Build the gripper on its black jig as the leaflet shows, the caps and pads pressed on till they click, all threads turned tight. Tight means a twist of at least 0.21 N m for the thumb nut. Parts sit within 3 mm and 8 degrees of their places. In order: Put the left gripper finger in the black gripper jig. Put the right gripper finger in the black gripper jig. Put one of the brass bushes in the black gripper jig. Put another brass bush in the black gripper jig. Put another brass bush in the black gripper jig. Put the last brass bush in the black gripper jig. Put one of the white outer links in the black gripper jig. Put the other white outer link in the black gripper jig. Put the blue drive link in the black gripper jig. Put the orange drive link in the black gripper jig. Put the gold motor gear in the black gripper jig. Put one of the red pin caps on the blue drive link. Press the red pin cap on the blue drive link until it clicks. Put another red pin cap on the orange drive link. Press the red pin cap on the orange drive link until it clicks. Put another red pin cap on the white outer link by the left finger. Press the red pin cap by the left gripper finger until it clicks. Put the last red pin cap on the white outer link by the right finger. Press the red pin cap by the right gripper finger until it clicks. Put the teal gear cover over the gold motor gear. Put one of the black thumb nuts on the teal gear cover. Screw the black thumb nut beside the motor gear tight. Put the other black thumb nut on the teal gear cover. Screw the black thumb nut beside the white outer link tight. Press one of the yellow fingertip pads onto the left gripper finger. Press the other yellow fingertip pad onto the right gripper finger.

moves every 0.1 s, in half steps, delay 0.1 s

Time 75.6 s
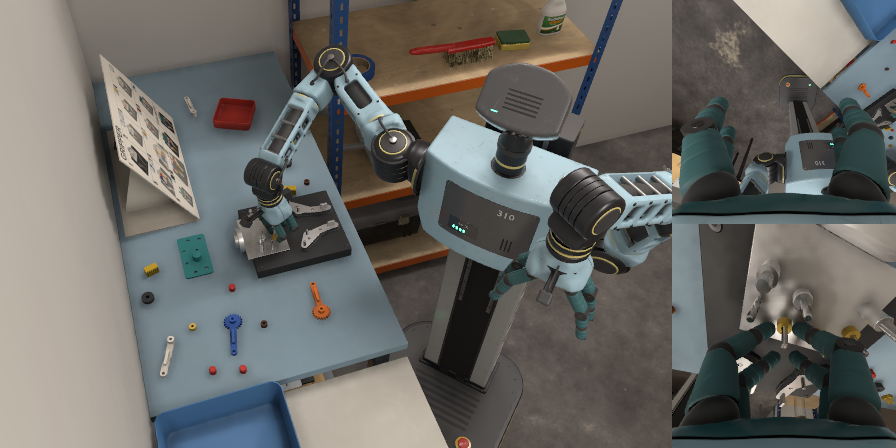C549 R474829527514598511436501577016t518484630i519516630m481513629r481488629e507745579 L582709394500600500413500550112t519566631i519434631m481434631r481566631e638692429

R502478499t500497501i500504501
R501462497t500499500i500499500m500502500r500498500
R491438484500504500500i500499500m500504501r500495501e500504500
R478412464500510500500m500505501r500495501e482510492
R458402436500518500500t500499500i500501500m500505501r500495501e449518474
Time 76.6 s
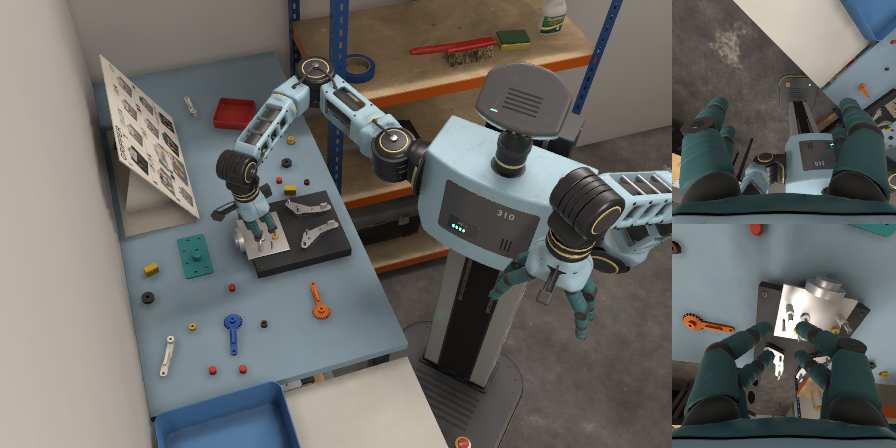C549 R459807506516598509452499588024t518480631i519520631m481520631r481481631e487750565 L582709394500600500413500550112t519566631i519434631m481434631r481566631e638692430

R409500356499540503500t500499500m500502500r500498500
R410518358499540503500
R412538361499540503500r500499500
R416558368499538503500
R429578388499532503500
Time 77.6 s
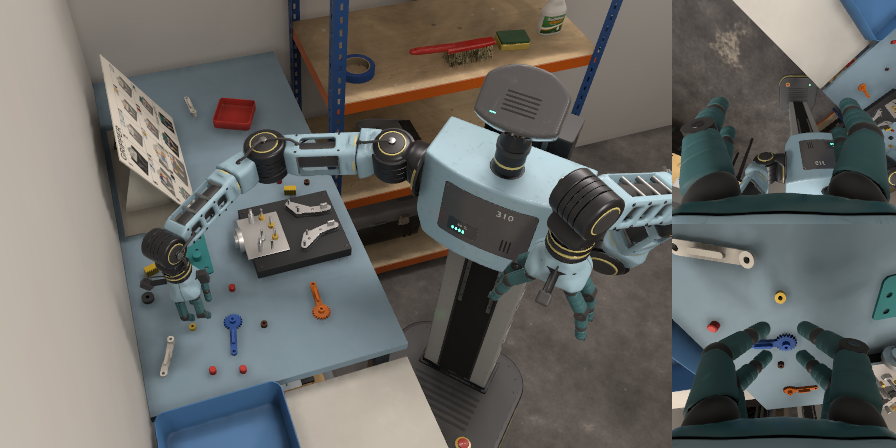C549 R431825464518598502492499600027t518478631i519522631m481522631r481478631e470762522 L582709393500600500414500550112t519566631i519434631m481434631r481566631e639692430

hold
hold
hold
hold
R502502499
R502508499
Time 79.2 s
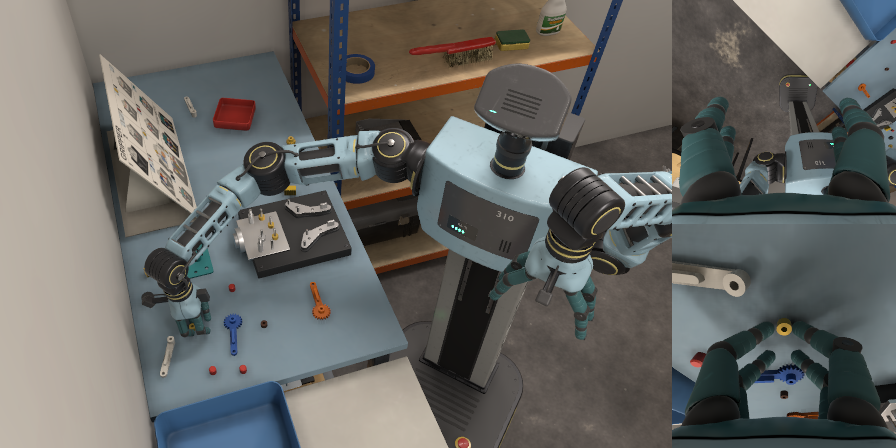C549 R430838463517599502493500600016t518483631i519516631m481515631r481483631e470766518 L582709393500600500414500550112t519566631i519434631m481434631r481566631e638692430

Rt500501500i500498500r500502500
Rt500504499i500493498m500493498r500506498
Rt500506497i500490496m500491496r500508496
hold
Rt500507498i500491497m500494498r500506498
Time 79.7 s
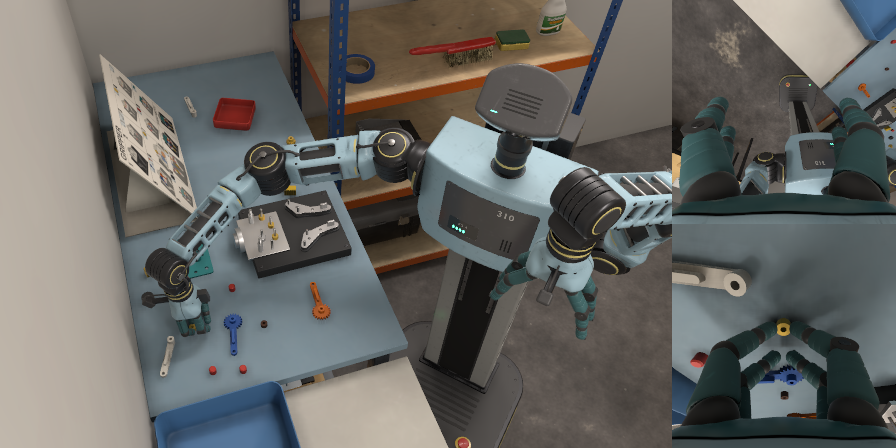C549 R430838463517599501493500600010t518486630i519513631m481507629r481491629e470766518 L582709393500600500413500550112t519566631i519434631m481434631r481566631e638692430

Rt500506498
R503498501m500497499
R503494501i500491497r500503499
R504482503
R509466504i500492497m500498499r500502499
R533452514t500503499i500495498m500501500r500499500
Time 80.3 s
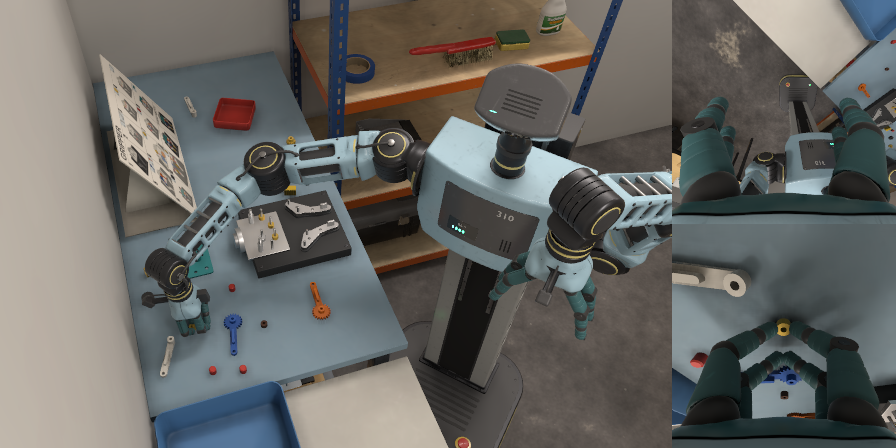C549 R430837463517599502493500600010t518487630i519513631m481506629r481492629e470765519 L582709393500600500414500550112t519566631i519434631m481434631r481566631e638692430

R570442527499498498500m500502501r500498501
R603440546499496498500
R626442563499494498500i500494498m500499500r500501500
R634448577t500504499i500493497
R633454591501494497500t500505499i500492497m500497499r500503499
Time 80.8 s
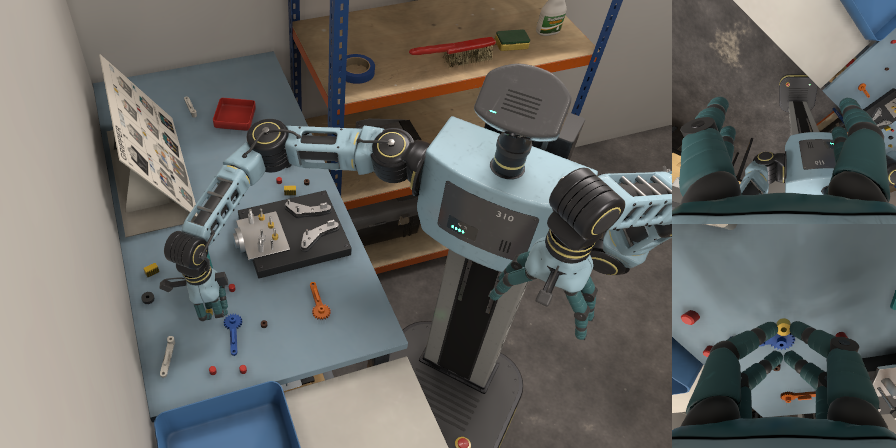C549 R445827470516599501491500600011t518486630i519514631m481507629r481491629e472758539 L582709394500600500413500550112t519566631i519434631m481434631r481566631e638692430

R621458607501494497500i500491497r500503499
R606462622503492496500t500506498i500490497m500496498r500504498
R588468634e585452620
R571472644502494495500
R554480639500494496500
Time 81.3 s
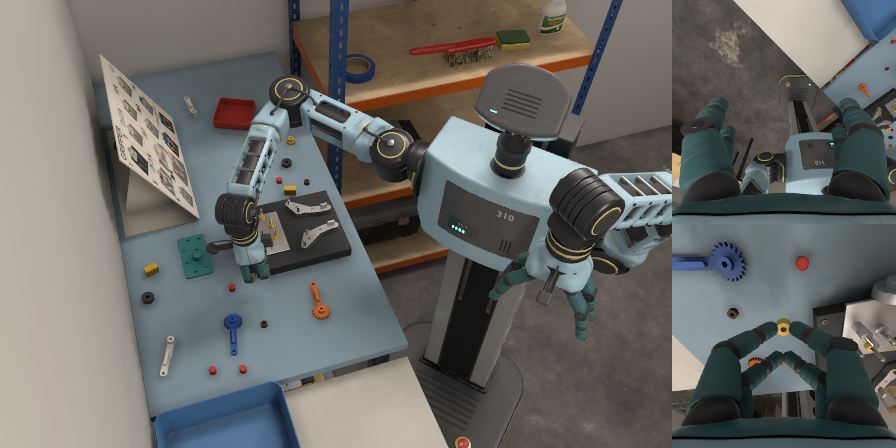C549 R466819493515599502487500599010t518486631i519513631m481506629r481493629e487748564 L582709394500600500414500550112t519566631i519434631m481434631r481566631e638691430

R541490628
R529498601503496496500
R519504572
R511506544
R506504524t500505498i500492496m500499499r500501499
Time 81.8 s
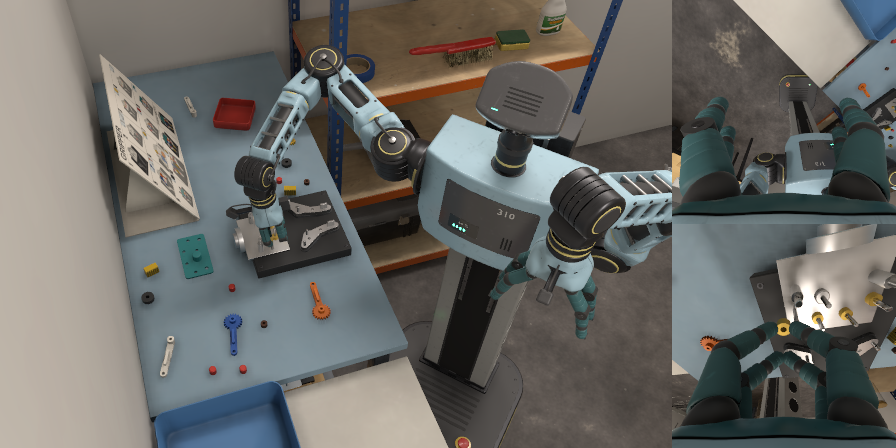C549 R472818514517599503484500599010t518487631i519513631m481506629r481493629e502742576 L582709394500600500413500550112t519566631i519434631m481434631r481566631e638691429

R504502511500498500500t500503499i500495498m500501501r500498501
Rm500502501
hold
hold
hold
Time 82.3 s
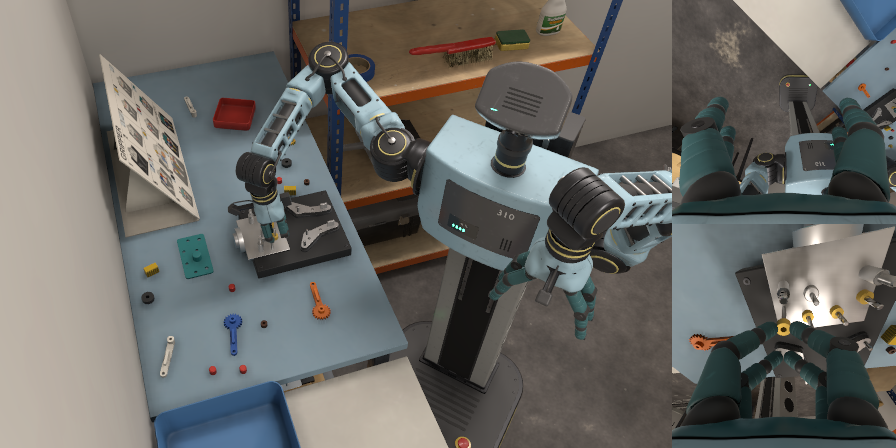C549 R473818516517598503483500599011t518486631i519513631m481507630r481491630e503742576 L582709393500600500414500550112t519566631i519434631m481434631r481566631e638691429

hold
R503500501
R504502503
R504506503
R504510503
R503512501
R503512501
R502512499
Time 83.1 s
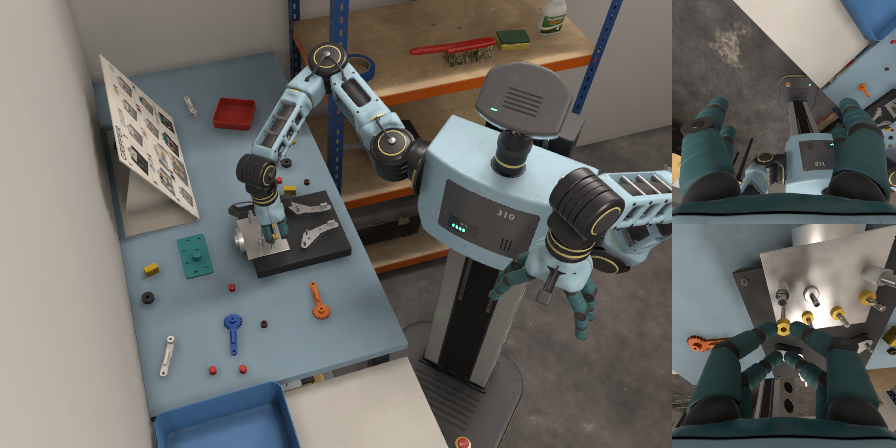C549 R473820516517598503483500599011t518486631i519513631m481507630r481491630e502742576 L582709394500600500413500550112t519566631i519434631m481434631r481566631e638691429

R503512501
R503512501
R503512501
R503512501
R503512501
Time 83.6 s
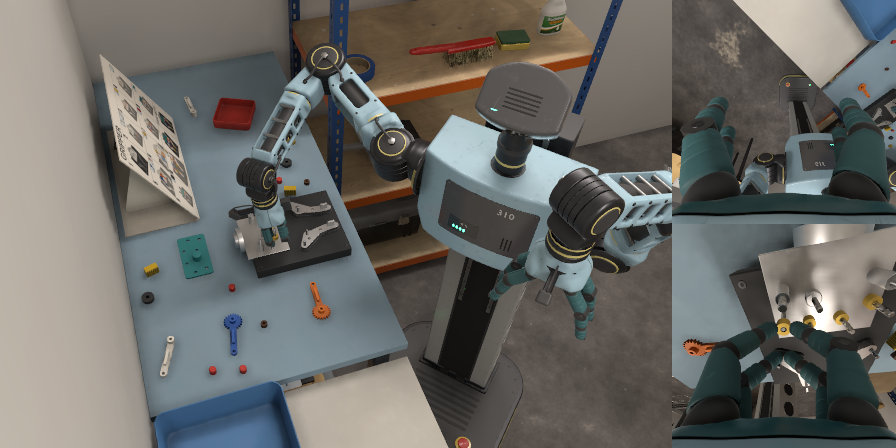C549 R473823516517598503483500599011t518486631i519513631m481507630r481491630e502742575 L582709394500600500414500550112t519566631i519434631m481434631r481566631e638691430

R503514501
R503514501
R504514500
R503512501
R503512501
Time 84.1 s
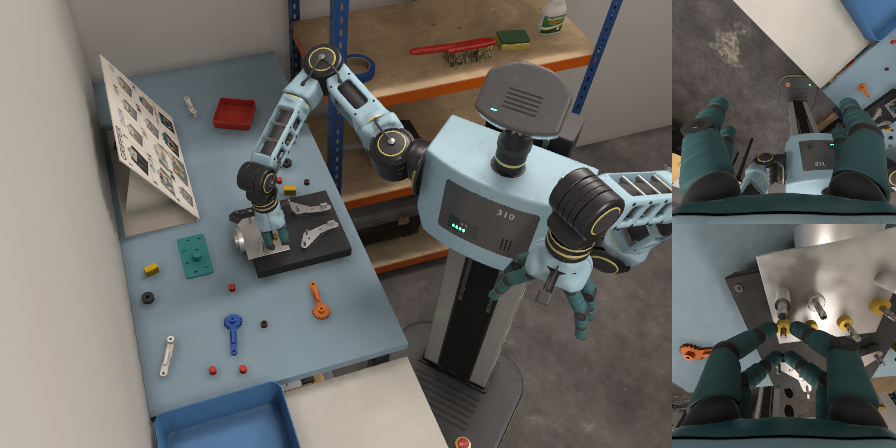C549 R473826516517598503483500599011t518486631i519513631m481507630r481491630e500742575 L582709393500600500413500550112t519566631i519434631m481434631r481566631e638691429

R503512501
R503512501
R503512501e496508497
R503510501e496508497
Re500508500
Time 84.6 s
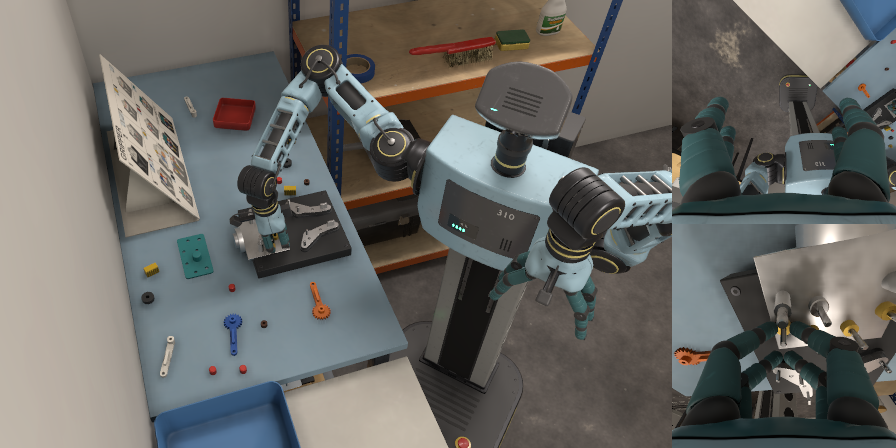C549 R473829516517598503483500599011t518486631i519513631m481507630r481491630e500743574 L582709393500600500413500550112t519566631i519434631m481434631r481566631e638692429

hold
hold
Rt500504499i500493498m500499499r500501499
Ri500492497m500498499r500502499
Ri500494498
Rt500501499i500498499m500500501r500500501
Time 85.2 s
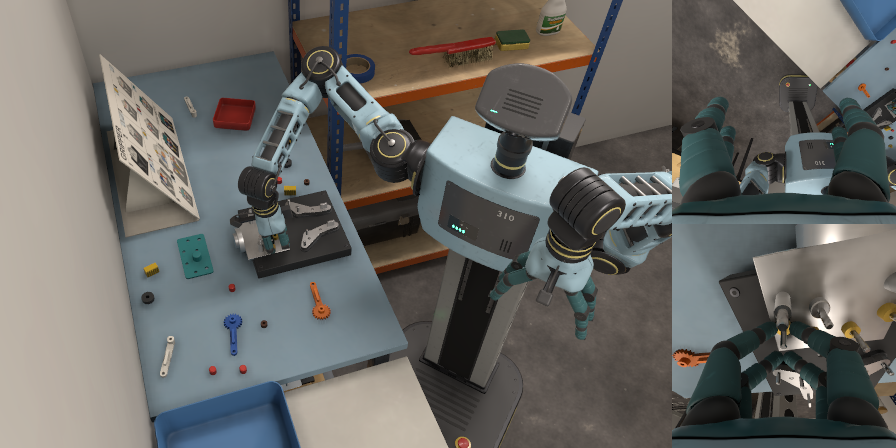C549 R473829516517599503483500599011t518486631i519513630m481507629r481491629e500743574 L582709393500600500413500550112t519566631i519434631m481434631r481566631e638692430

R503500501t500499500i500501500m500502501r500498501
R503498501t500497500i500504500m500504500r500496500
Rt500496500i500505500m500505500r500495500
hold
Rm500503500r500497500
hold
Rm500504500r500498500
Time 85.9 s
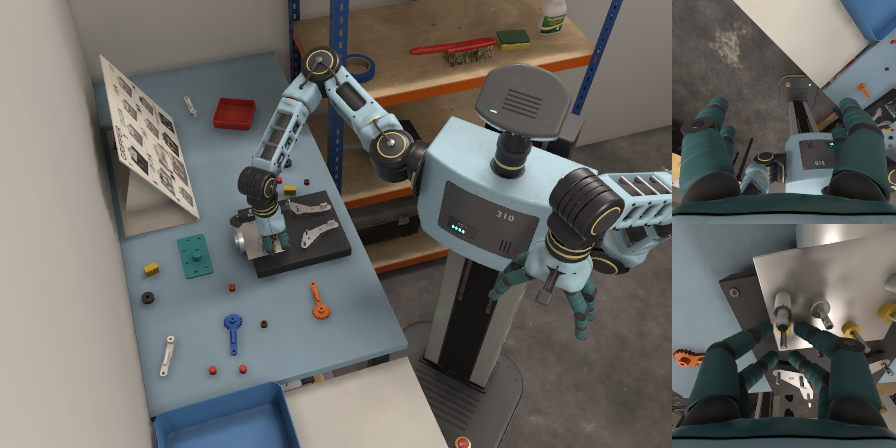C549 R473829516517598503483500599020t518481631i519518630m481512630r481486630e500743574 L582709394500600500413500550112t519566631i519434631m481434631r481566631e638692430

Rm500505501r500497501
Rr500497501
Ri500500501m500503501r500497501
Rm500502501
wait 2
R503494501i500501500
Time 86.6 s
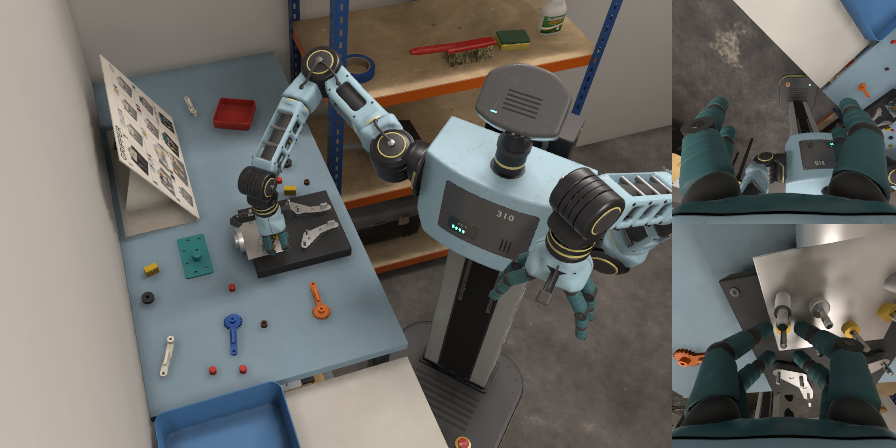C549 R473829516517598503483500599020t518481631i519518631m481518631r481482631e500743574 L582709394500600500414500550112t519566631i519434631m481434631r481566631e638692430

R503486501
R503470501
R503452501
R503434501
R503422501502500499500
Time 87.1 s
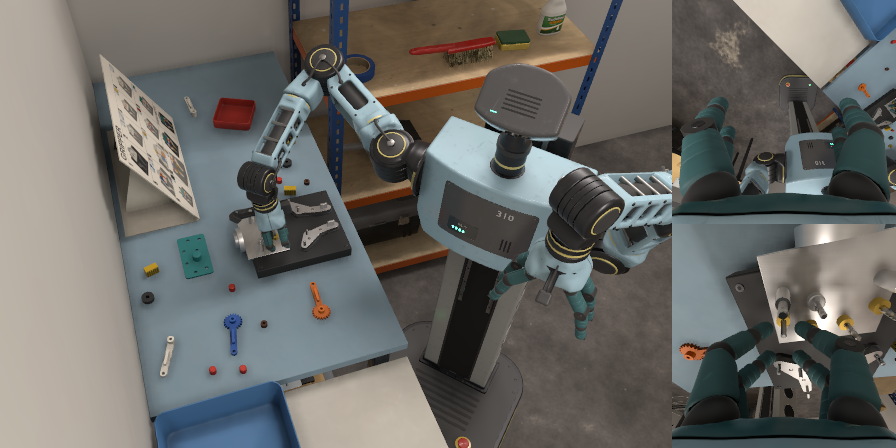C549 R473823516517599503483500599021t518481631i519519631m481518631r481482631e502742575 L582709394500600500413500550112t519566631i519434631m481434631r481566631e638692430

R503422501
R504430500e515500510
R503448501
R503464501
R503478501
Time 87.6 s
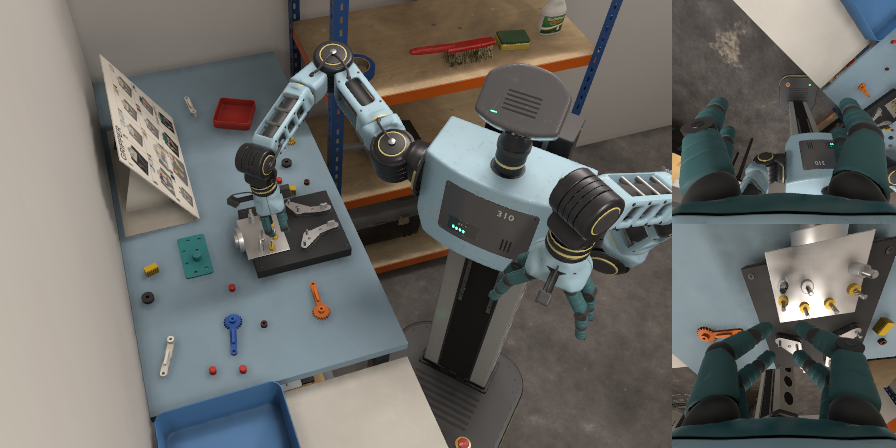C549 R473810516517598503483500599021t518481631i519519631m481518631r481482631e505741577 L582709393500600500414500550112t519566631i519434631m481434631r481566631e638692429

hold
hold
Rm500501500
hold
hold
B498497505
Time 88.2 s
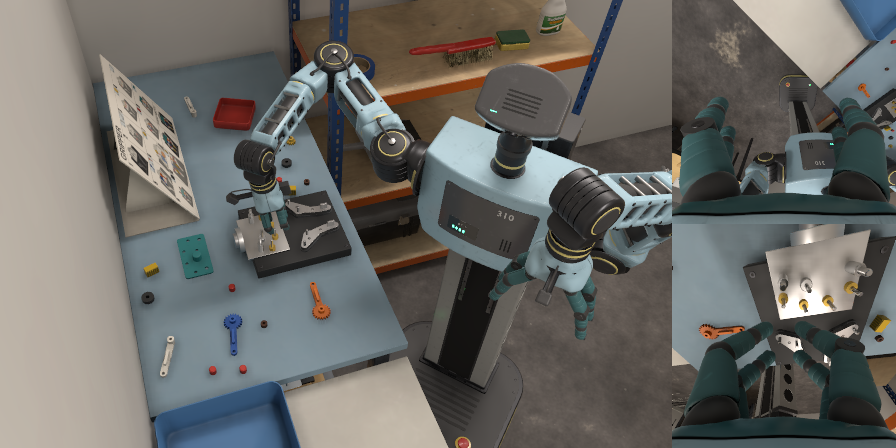C549 R473809516518598504483500599021t518481631i519519631m481519631r481482631e505741577 L582709393500600500414500550112t519566631i519434631m481434631r481566631e638692430

B494489519
B490479537
B487473548
B486473547
B489480536
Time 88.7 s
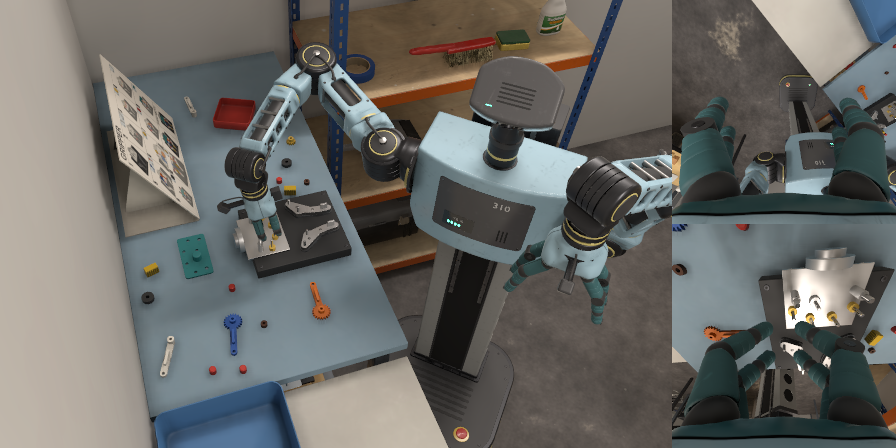C549 R466809510517598506471500596021t518481631i519519631m481519631r481482631e490741574 L589709402500600500408500539112t519566631i519434631m481434631r481566631e641692445

B495491517
hold
hold
hold
hold
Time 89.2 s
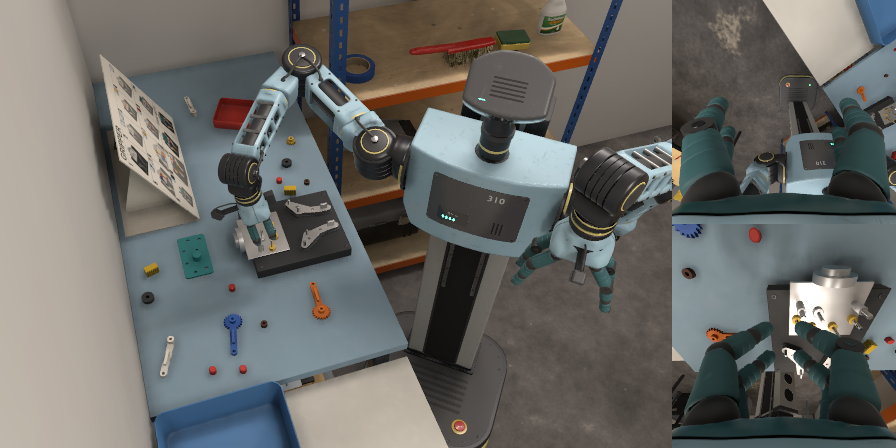C549 R465808507517598507468499595021t518481631i519519631m481519631r481482631e487741573 L592710403500600501407500536112t519566631i519434631m481434631r481566631e641692448

hold
hold
hold
hold
hold
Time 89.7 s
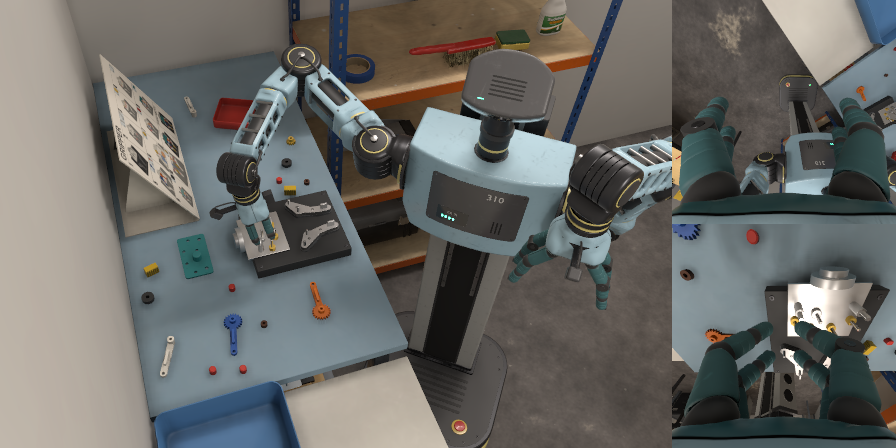C549 R464809508517598506468500595021t518481631i519519631m481519631r481482631e487741573 L591709404500600500407500536112t519566631i519434631m481434631r481566631e641692448

hold
hold
hold
hold
R496500493498508501500
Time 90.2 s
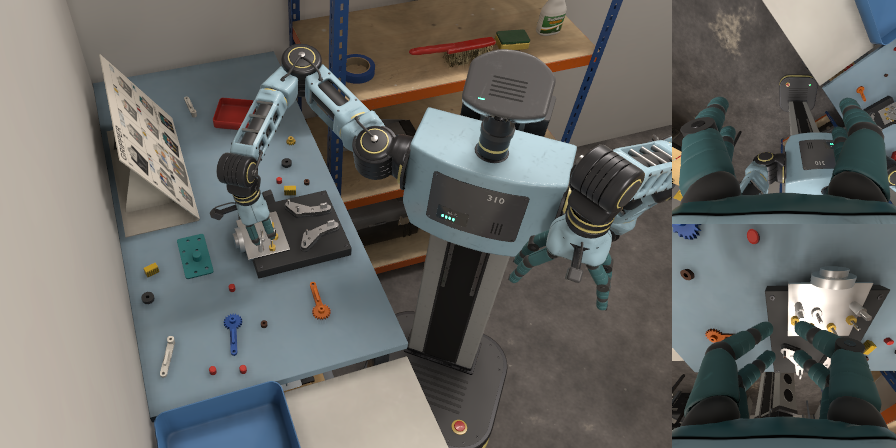C549 R464809508517598506468500595021t518481631i519519631m481519631r481482631e487741573 L591709404500600500407500536112t519566631i519434631m481434631r481566631e641692448

R489502483498516501500r500499500
R472506465497534504500
R456510449498552505500t500499500m500501500
R439514427499572510500r500499500
R425516411500588512500i500501500
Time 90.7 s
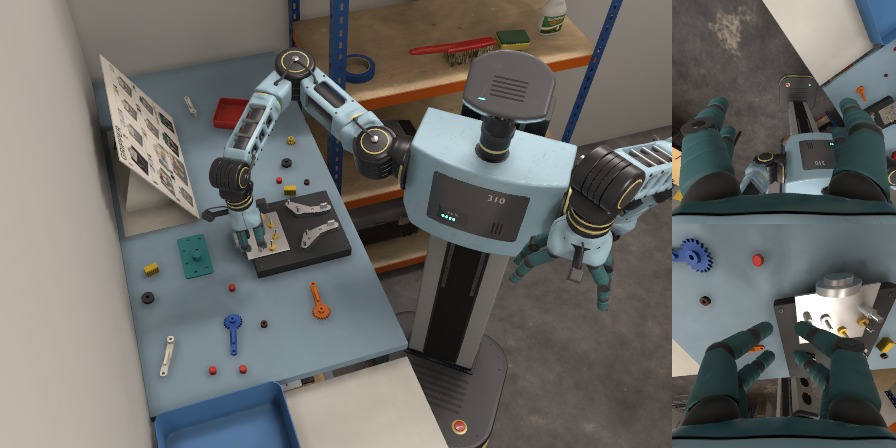C549 R458810501516599501492500600022t518481631i519519631m481519631r481481631e481743568 L591709404500600500407500536112t519566631i519434631m481434631r481566631e641692448

R416520398501598513500
R411522394503604514500t500499500i500501500m500501500r500499500
R409524390503606514500i500501500
R409524390505606513500t500499500i500501500r500499500
R411526389507606512500
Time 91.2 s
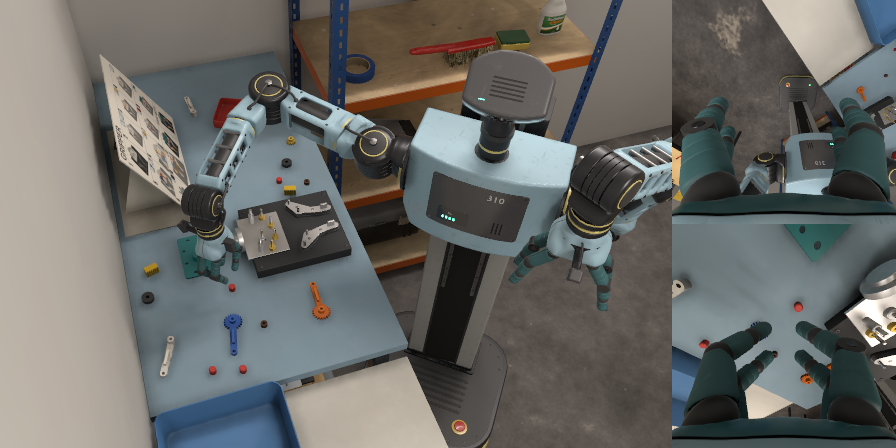C549 R440815479507600497558499581024t518480631i519520631m481520631r481480631e467749551 L591709404500600500407500536112t519566631i519434631m481434631r481566631e641692448

R411528389509608511500
R411532389510608510500
R412534391510604510500e476556349
R421536402511594508500
R433534416508582507500
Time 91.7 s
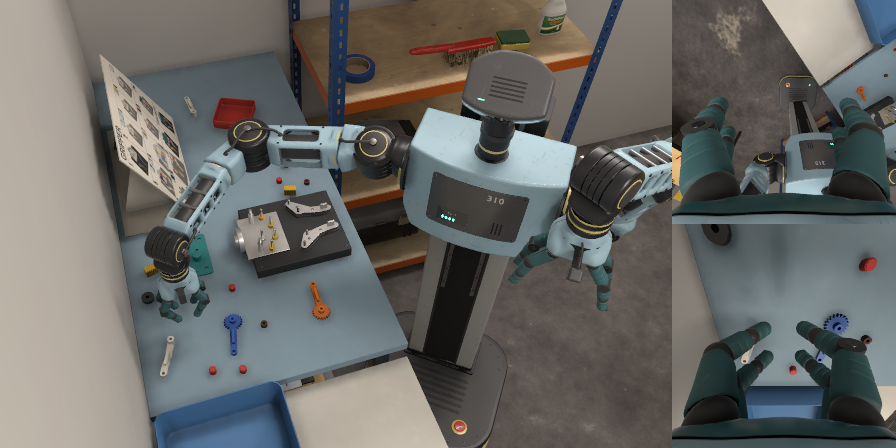C549 R421822458502600502597498523025t518479631i519521631m481521631r481479631e460761523 L591709404500600500407500536112t519566631i519434631m481434631r481566631e641692448

R452530438507560505500
R469526460505540504500
R484518479503522505500
hold
hold
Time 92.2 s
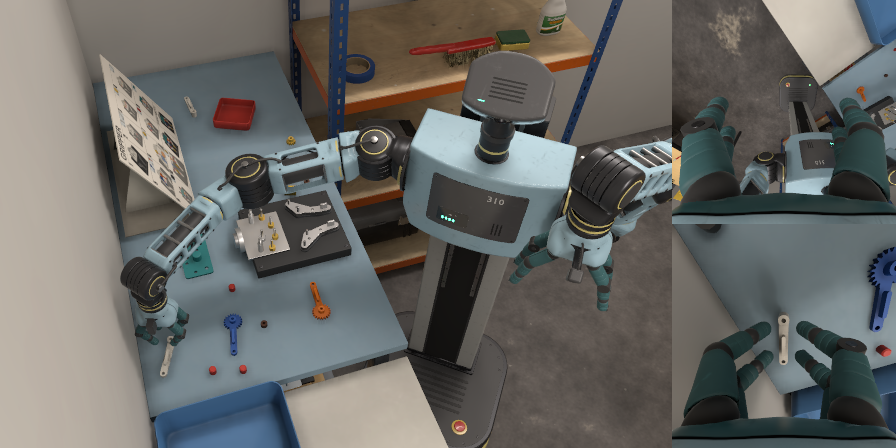C549 R414827449501600505600499494025t518479631i519521631m481521631r481479631e461764506 L591709404500600500407500536112t519566631i519434631m481434631r481566631e641692449

hold
hold
R503502501
R502508499
R503520498
R503530496
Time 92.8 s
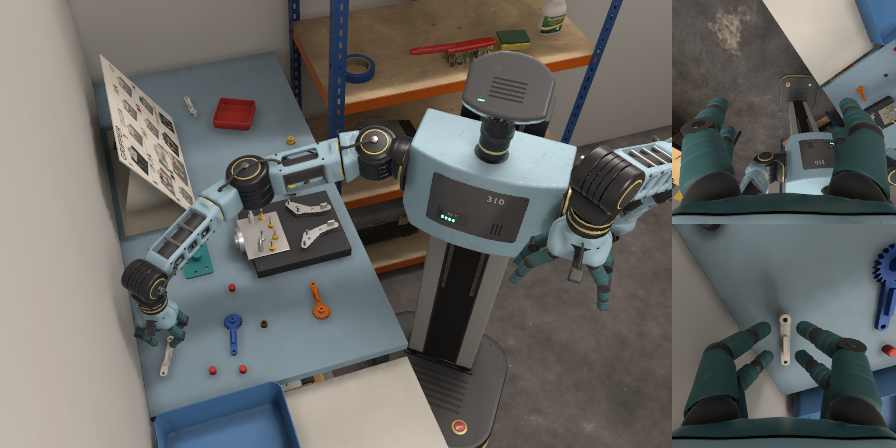C549 R414828449500600505600500494025t518479631i519521631m481521631r481479631e462765506 L591709404500600500407500536112t519566631i519434631m481434631r481566631e641692448

R503540496500502500500
R503542496
R503538498
R503528498t500505500i500494500m500495500r500504500
R503520501
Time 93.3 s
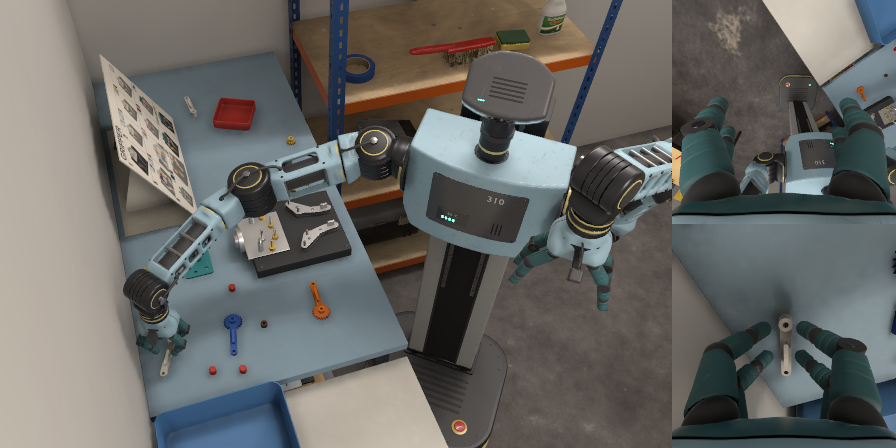C549 R414836448501600506600500493025t518479631i519521631m481520631r481480631e463768503 L591709404500600500407500536112t519566631i519434631m481434631r481566631e641692449

Rt500505500m500495500r500504500
R503506501t500505500i500494500m500495500r500504500
Rt500505500i500494500m500495500r500504500
Rt501500500i500499500m500495500r500504500
Rt500499499m500500499r500504500
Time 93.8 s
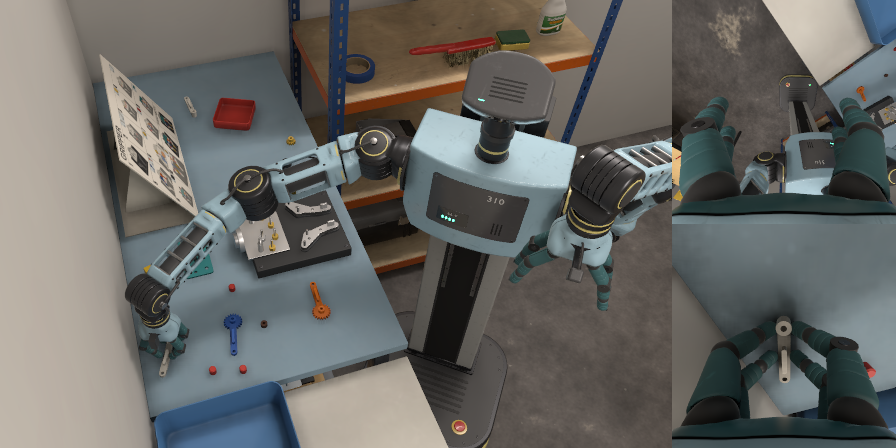C549 R414838448500600505600500493012t518486632i519514632m481513631r481486631e463769502 L591709404500600500407500536112t519566631i519434631m481434631r481566631e641692449

Rt500504499i500494498m500496499r500503499
Rt500510497i500486495m500489496r500509496
Rt500512496i500483493m500485494r500513494
Rt500512495i500482492m500484493r500514494
Rt500512495i500481491m500483492r500515493
Rt500514494i500479490m500483492
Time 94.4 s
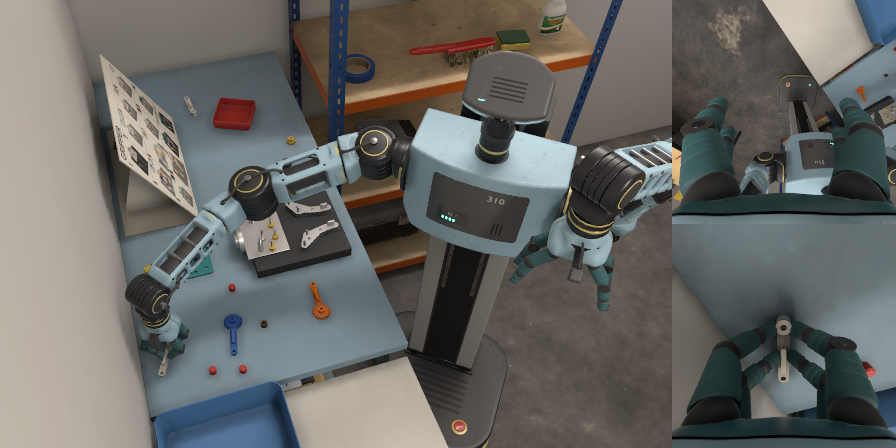C549 R414838448500600505600500493009t519487631i519512631m481506629r481492628e463768502 L591709404500600500407500536112t519566631i519434631m481434631r481566631e641692448

R502500503i500478489m500489495r500510496
hold
R502498503m500490495
R504492503
R508480502501498502500
R515464503501492502500
R542448502500476500500
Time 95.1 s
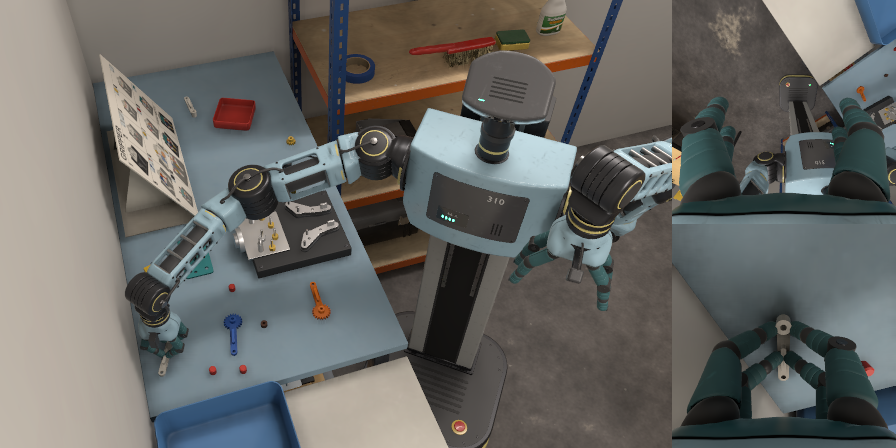C549 R414837448500600505600500494008t519487631i519512631m481507629r481491629e462768504 L591709404500600500407500536112t519566631i519434631m481434631r481566631e641692448

R585436501500450500500
R626432501500426500500
R652434502502410499500
R664440503501402497500
R668446503503400496500
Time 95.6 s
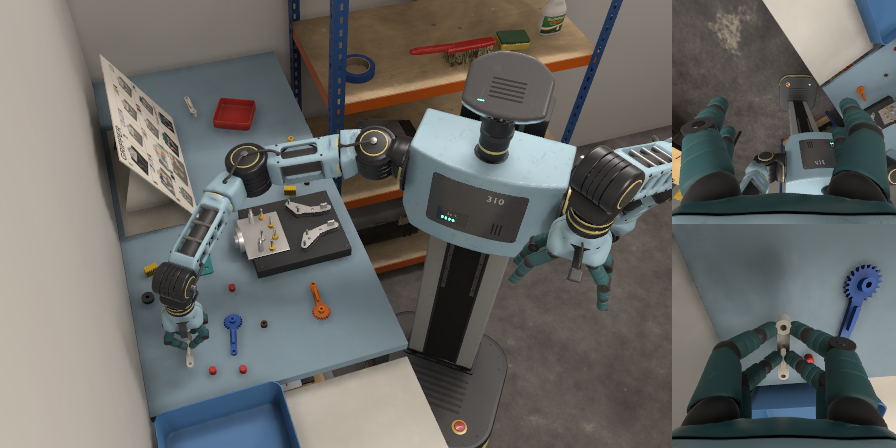C549 R434825448497600504594502534008t519487631i519512631m481508629r481491629e460762519 L591709404500600500407500536112t519566631i519434631m481434631r481566631e641692448

R670450502503398496500
R672452501503396496500
R673454502503396496500
R673456502501396497500
R673460502501396497500e499496466
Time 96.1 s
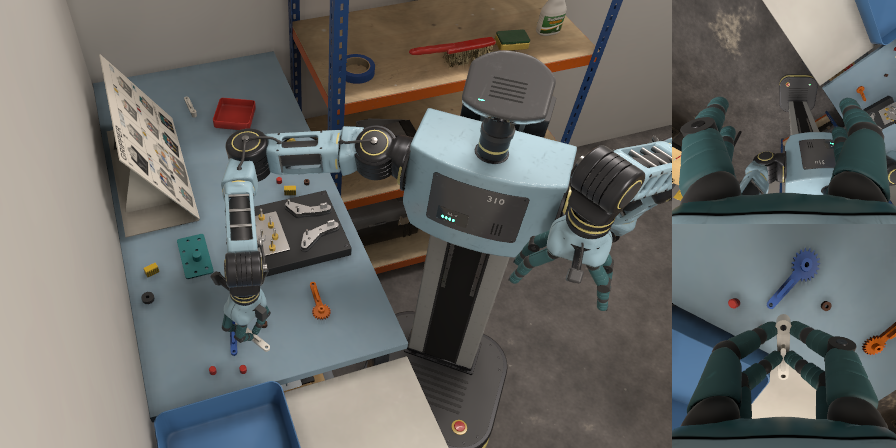C549 R467815448495600502550501586008t519487631i519512631m481508629r481491629e460760522 L591709404500600500407500536112t519566631i519434631m481434631r481566631e641692448

R672464501501396497500
R663470501503400498500
R648478503503410498500
R620486502502428499500
R586496503501448497500
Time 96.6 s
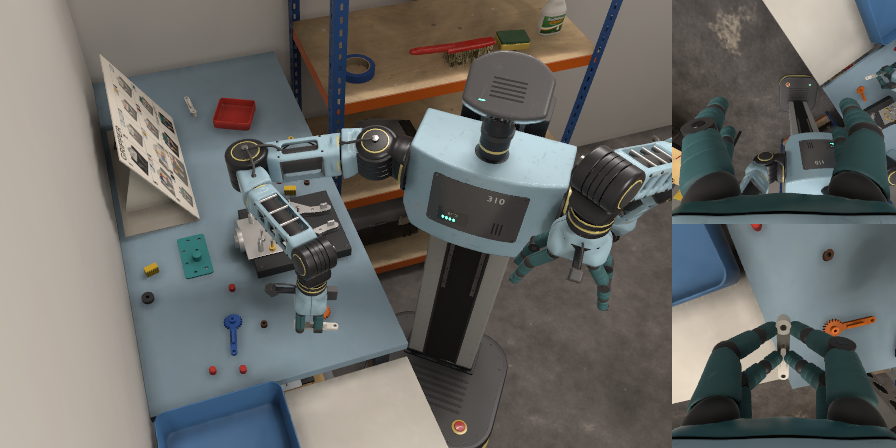C549 R498809448494600500486500599008t519487631i519512631m481508629r481491629e460761511 L591709404500600500407500536112t519566631i519434631m481434631r481566631e641692448

R556502501501466497500
Rt500514494m500490496
hold
hold
hold
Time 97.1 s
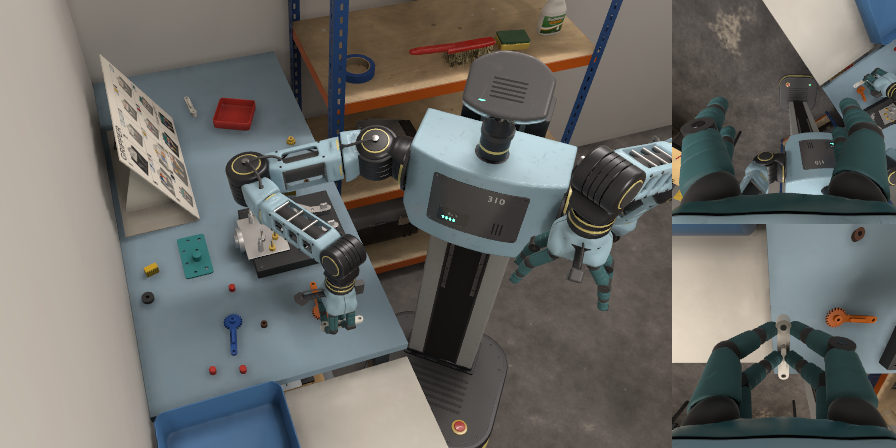C549 R507809448495600499467499594008t519488631i519512631m481508630r481491629e461762507 L591709404500600500407500536112t519566631i519434631m481434631r481566631e641692448

hold
B498497498
B491490490
B482479480
B473469471
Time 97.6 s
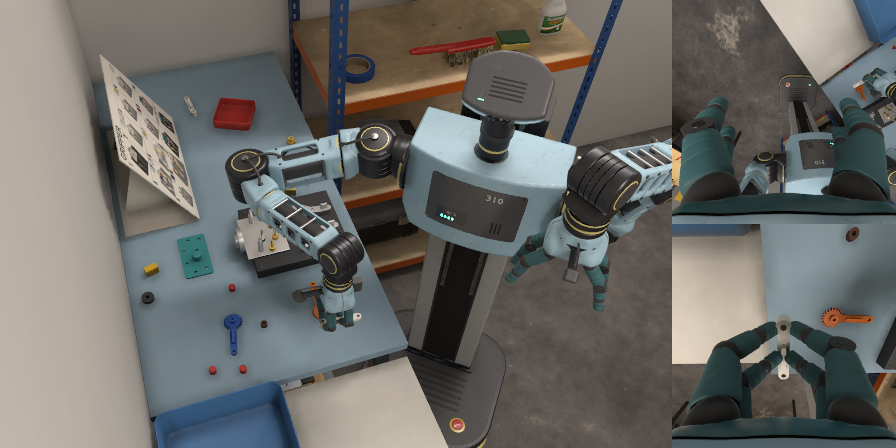C549 R504809453495600500469499595008t519488631i519512631m481508630r481491629e458762515 L587710407500600501408499539112t519566631i519434631m481434631r481566631e637692452

Ri500478488m500489495 B466461463
B461456458
B459454456
B460455458
B464460462
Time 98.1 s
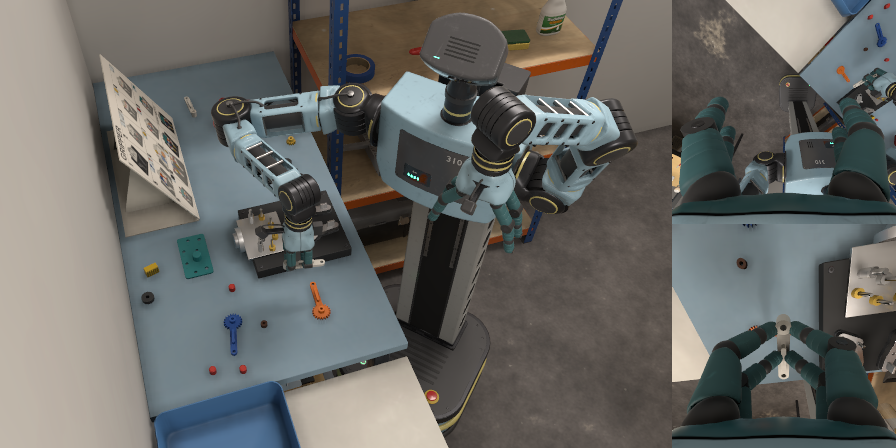C549 R482809496495600500484500599008t518487631i519512631m481508630r481491629e447762562 L556709439500600500415500552112t519566631i519434631m481434631r481566631e614692473

B470467468
B478476476
B488486487
hold
hold
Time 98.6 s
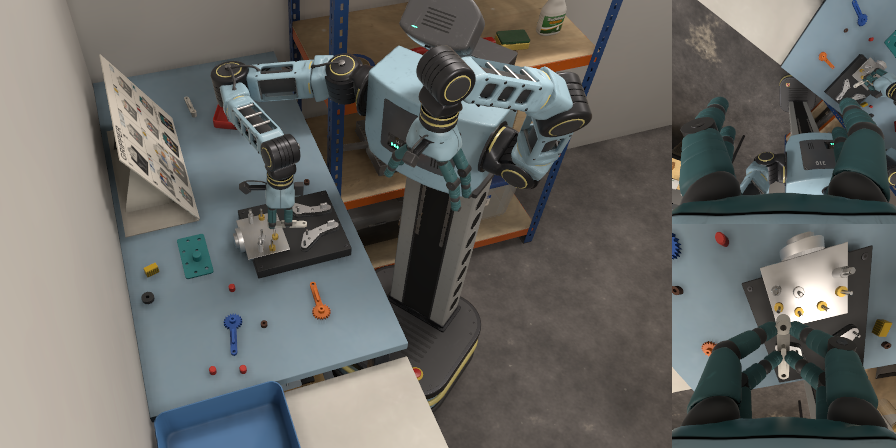C549 R474809518495600500491500600008t518487631i519512631m481508630r481491629e444763585 L545709455500600500419500558112t519566631i519434631m481434631r481566631e604692484

hold
hold
hold
hold
hold
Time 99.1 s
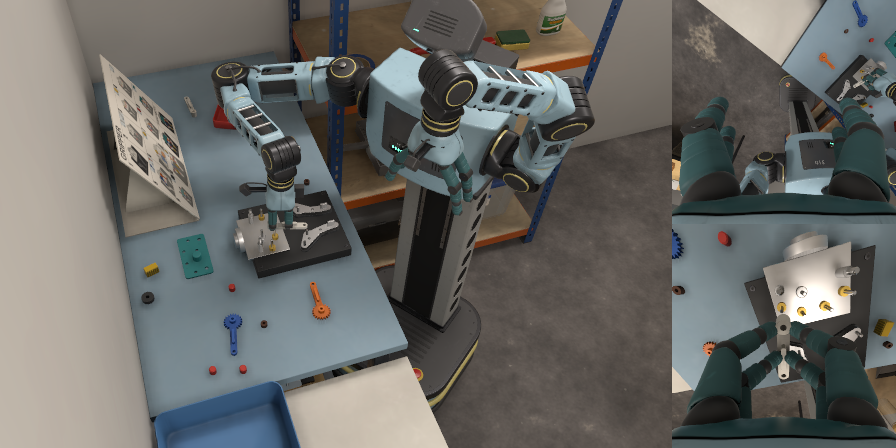C549 R474809517495600500491500600008t518487631i519512631m481508630r481491629e444762585 L545709454500600500419500558112t519566631i519434631m481434631r481566631e604692484

hold
hold
hold
hold
hold
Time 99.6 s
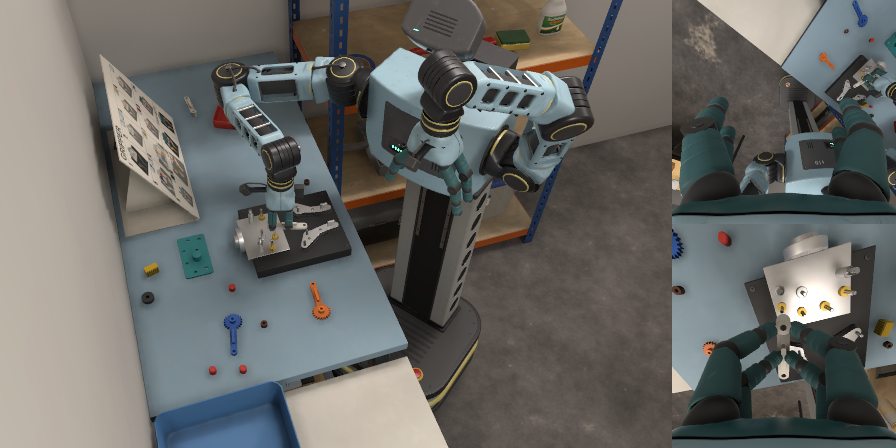C549 R474809517495600500491499600008t518487631i519512631m481508630r481491629e444762585 L545709453500600500419500558112t519566631i519434631m481434631r481566631e604692484

Rt500514493m500490496
R502502499
R501516497
R502532495
R502546495498498501500
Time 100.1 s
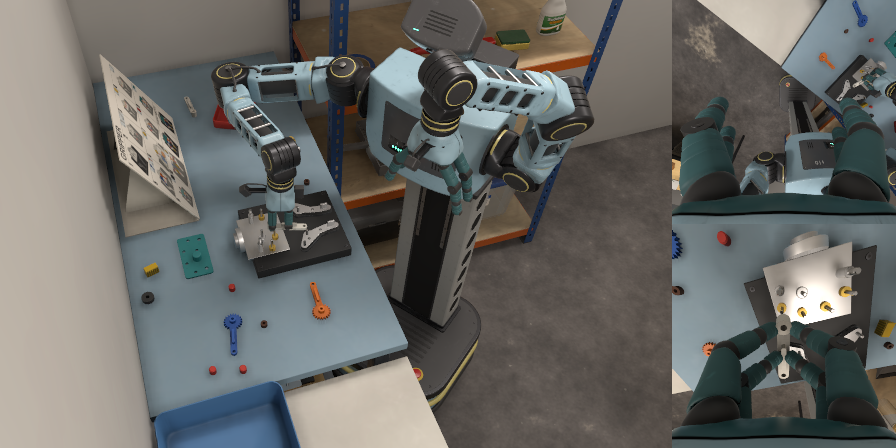C549 R474811516495600500491499600008t518488630i519512631m481508630r481491629e444763585 L545709453500600500419500558112t519566631i519434631m481434631r481566631e604692484

R502550495
R501536497
hold
hold
hold
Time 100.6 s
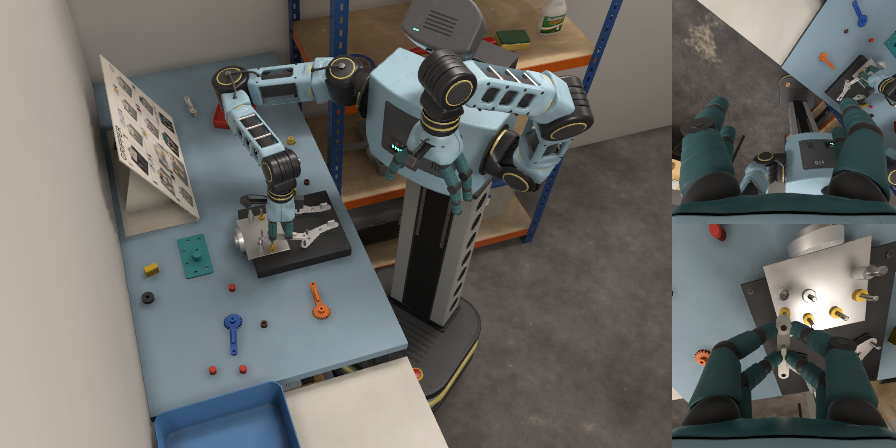C549 R474818515495600500490500600008t518488630i519512631m481508630r481491629e445766585 L545709453500600500419500558112t519566631i519434631m481434631r481566631e604692484

R503500501
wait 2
R508500502500502500500
R512498505
R513498507
R509498504
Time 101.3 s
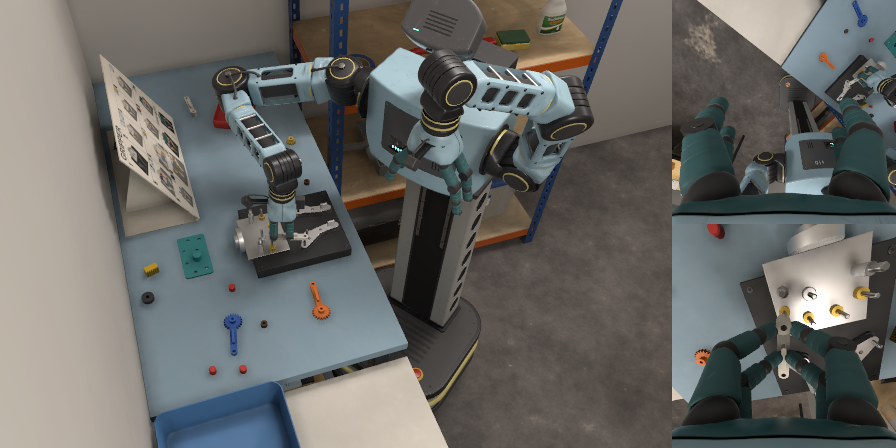C549 R475818516495600499491500600008t518488630i519512631m481508630r481491629e445766585 L545709453500600500419500558112t519566631i519434631m481434631r481566631e604692484

hold
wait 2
R503500501
R504504503500502500500
R504506503
R502510503
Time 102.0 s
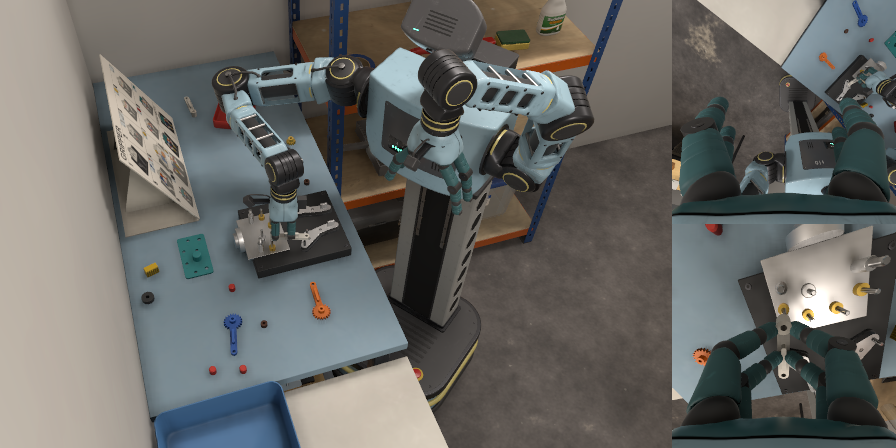C549 R476819516495600500492500600008t518488630i519512631m481508630r481491629e445766585 L545709453500600500419500558112t519566631i519434631m481434631r481566631e604692484

R501512502t500513494i500477487r500510496
R501512502
R502512499
R503512501500500500500
R503514501
